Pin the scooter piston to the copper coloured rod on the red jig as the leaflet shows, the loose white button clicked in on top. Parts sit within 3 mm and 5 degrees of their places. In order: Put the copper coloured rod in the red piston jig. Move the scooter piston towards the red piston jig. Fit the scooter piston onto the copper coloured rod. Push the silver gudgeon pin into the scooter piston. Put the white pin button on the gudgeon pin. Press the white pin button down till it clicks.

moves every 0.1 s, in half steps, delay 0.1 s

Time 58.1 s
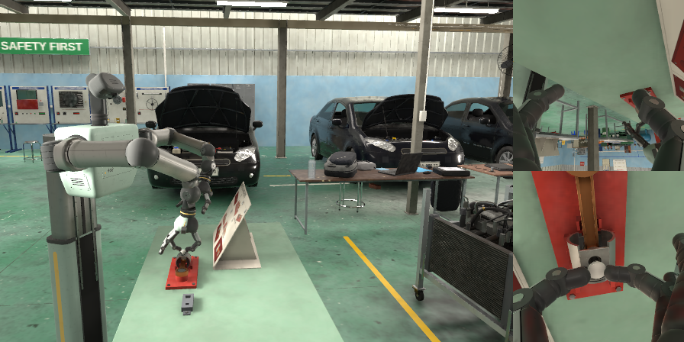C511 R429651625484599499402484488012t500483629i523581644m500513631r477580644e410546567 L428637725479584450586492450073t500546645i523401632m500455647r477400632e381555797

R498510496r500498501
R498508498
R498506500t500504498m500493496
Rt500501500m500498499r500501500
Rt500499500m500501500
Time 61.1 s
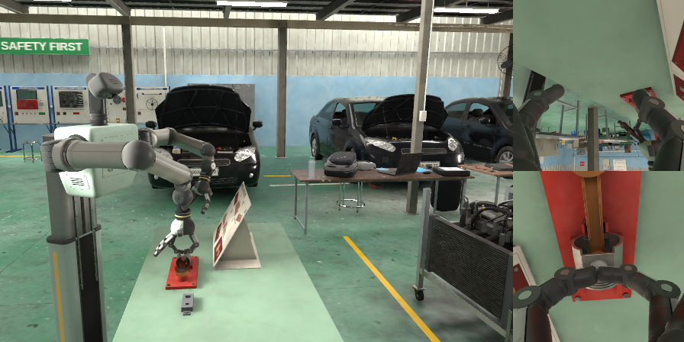C511 R430653625498600500401498488000t500490627i523602630m500505629r477603629e408547563 L428637725479584450586492450073t500546645i523401632m500455647r477400632e381555797

R494500498t500504499i500495504
R494496498t500501500i500499501m500498499r500498502
R494492498t500495501i500503497m500507501r500503498
Rt500491501i500505495m500513501r500505496
Rt500491501i500505496m500512501
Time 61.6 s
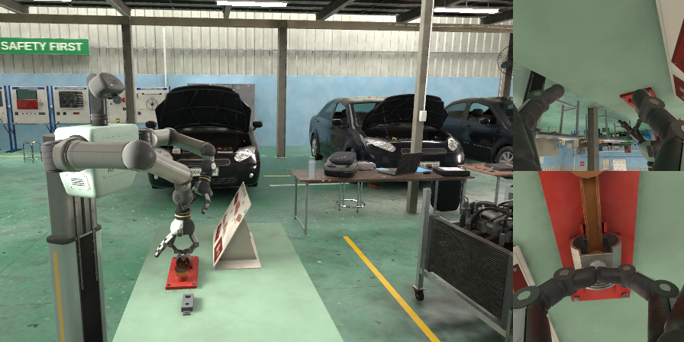C511 R429652624497600500401497488001t500488628i523598633m500507629r477600631e408546563 L428637725479584450586492450073t500546645i523401632m500455647r477400632e381555797

hold
hold
R498502498
R498504498
R498506500
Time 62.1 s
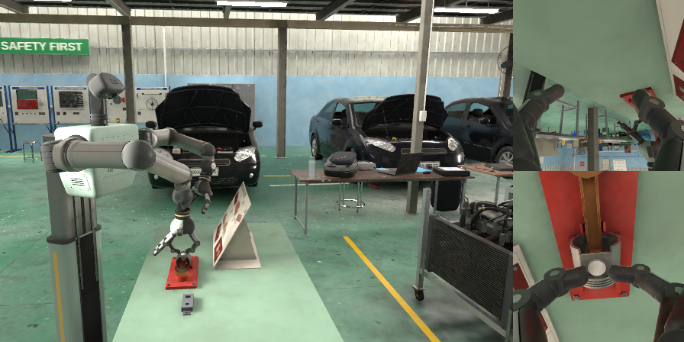C511 R429652624497600500401497488018t500481628i523603629m500517630r477603629e408546563 L428637725479584450586492450073t500546645i523401632m500455647r477400632e381555797

R498506500
hold
hold
R496500498t500502500m500499500
Rt500506500m500495500
